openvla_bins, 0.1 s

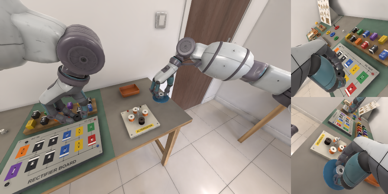R 90 -15 552, 0 78 62, -93 23 -29, 24, tips 21 35 153, 31 79 154, 6 79 153. L -253 68 355, 0 77 63, 99 -11 13, 20, tips 22 -35 153, 30 -77 154, 6 -75 154. Base. Head -20 39. Camera 432, 0 -78 -63

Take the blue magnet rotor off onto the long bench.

128 137 135 128 128 128 21 128 128 128 128 128 128 128 128 128 128 128 128 128 128 128 12 128 128 128 128 128 128 128 128 128 128 128 128 128 128
